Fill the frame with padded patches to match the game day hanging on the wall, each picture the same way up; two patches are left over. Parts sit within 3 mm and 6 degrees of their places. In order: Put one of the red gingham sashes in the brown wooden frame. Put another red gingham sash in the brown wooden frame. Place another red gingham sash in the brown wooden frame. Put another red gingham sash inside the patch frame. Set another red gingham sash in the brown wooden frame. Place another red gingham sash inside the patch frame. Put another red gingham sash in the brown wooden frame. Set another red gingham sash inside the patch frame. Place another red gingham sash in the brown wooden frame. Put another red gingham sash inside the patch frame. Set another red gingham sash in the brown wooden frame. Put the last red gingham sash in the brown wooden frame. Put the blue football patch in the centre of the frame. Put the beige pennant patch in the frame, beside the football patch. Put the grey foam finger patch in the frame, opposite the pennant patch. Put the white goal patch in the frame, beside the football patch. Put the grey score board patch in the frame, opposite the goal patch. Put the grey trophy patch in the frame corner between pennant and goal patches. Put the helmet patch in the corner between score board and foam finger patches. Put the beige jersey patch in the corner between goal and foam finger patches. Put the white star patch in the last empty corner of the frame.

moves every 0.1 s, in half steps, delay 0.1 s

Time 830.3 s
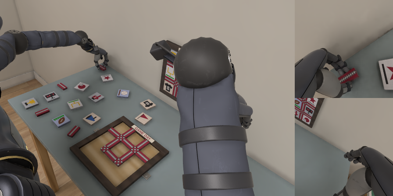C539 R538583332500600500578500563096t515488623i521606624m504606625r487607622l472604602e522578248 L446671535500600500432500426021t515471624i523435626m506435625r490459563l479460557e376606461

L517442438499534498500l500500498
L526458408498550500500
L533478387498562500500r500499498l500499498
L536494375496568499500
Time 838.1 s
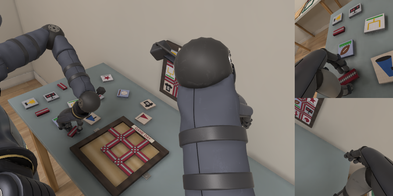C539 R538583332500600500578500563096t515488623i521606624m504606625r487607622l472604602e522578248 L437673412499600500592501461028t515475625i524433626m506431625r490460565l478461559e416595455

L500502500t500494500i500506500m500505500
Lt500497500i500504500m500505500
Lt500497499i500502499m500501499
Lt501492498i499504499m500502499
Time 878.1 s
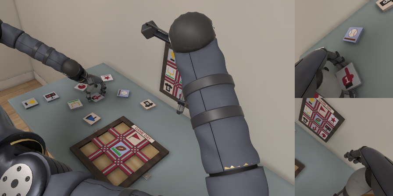C539 R534583359500600500564500577096t515488623i521606624m504606625r487607622l472604602e535578273 L450674468500600500436500423057t515490625i524418626m506418626r490460566l479461560e361590456

Lt500501500i500505500m500506500
Lt500498500i500501500m500501500
L500496500t500495500m500501499r500500498l500500498
L500480498t500493500i500501500m500501499r500500497
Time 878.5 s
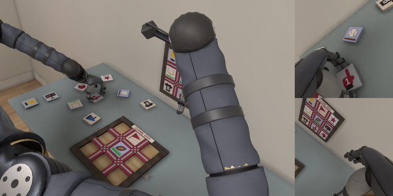C539 R534583359500600500564500577096t515488623i521606624m504606625r487607622l472604602e535578273 L450674468500600501436500423054t515491625i524422626m506422626r490460566l479461560e361590456

L502460492l500500497e497472497
L508446465r500500497e500468498
L517444430500502500500l500500498e513472499
L526460397500504500500r499499498e534482502
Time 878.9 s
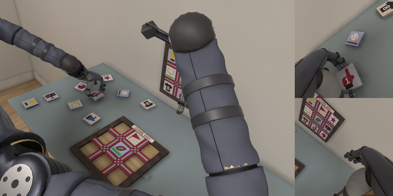C539 R534583359500600500564500577096t515488623i521606624m504606625r487607622l472604602e535578274 L450667465500600500436500423053t515489625i524421626m506421625r491460563l479460557e361586455

L532482376e558492506
L533494368500504502500e583498503
L534498366500504500500e599502499
L532500364498504500500e609506493
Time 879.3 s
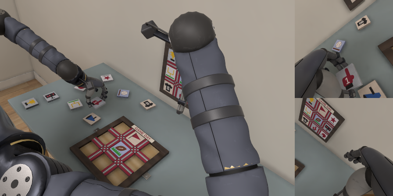C539 R534583359500600500564500577096t515488623i521606624m504606625r487607622l472604602e535578274 L456661441500600501435501424053t515489625i524421626m506421625r490459561l479460556e372584456

L532498364498504500500e619508483
L534500366500504500500e631514469
L534502366500504502500e633518458
L534504366498504501500e633522441
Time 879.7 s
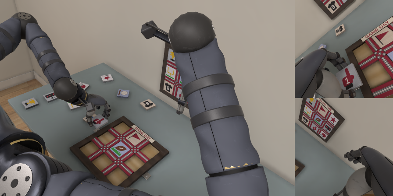C539 R534584359500600500564500577096t515488623i521606624m504606625r487607622l472604602e535578273 L463661412501600501433501426053t515489625i524421626m506421625r490459561l479460556e397585452

L533508368498504500500e625530433
L528518383500504500500e610534427
L520526406500504500500
L514530440e547546460
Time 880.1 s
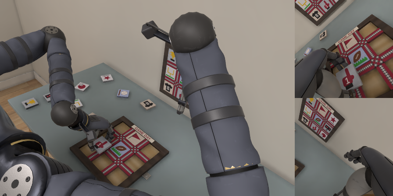C539 R534583359500600500564500577096t515488623i521606624m504606625r487607622l472604602e535578274 L470663385500600500431500428053t515489625i524421626m506421625r490459561l479460556e424591438

L507530469e517558481
L503518488e504540493
hold
hold
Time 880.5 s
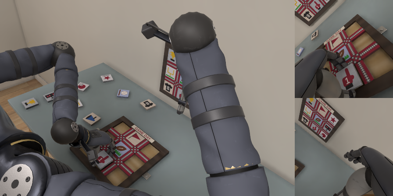C539 R534583359500600500564500577096t515488623i521606624m504606625r487607622l472604602e535578274 L472668376500600500430500429053t515489625i524421626m506421625r490459561l479460556e430601432

L500500502
hold
L500502502498500500500
L500504500
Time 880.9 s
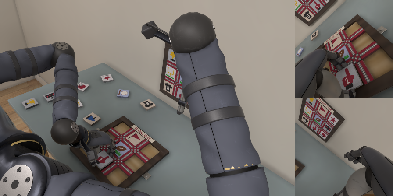C539 R534583359500600500564500577096t515488623i521606624m504606625r487607622l472604602e535578274 L472669376500600500430500429053t515489625i524421626m506421625r490459561l479460556e430601432

L498504500
L498504500
hold
L500502500
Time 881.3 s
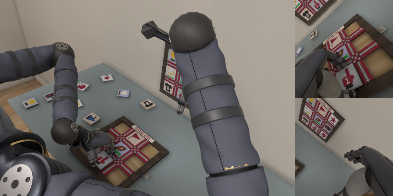C539 R534583359500600500564500577096t515488623i521606624m504606625r487607622l472604602e535578274 L472669376500600499430500429053t515489625i524421626m506421625r490459561l479460556e430602433

hold
hold
hold
L500498498499498498500
hold
